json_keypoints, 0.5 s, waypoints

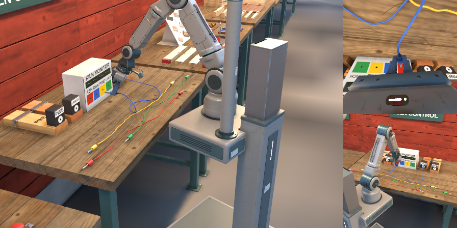R 565 165 99, 34 22 -91, -54 84 0, 14. Base. Camera -841 1356 856, 59 -68 -43, -75 -66 0
{"arm": {"points": [523.3, 137.9, 208.7, 573.9, 150.3, 99.3, 555.3, 179.3, 99.4]}, "base": [0.0, 0.0, 0.000]}

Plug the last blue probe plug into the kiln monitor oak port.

{"arm": {"points": [570.8, 139.6, 178.8, 621.3, 146.8, 69.8, 614.4, 165.5, 69.7]}, "base": [-0.1, 0.0, 0.000]}
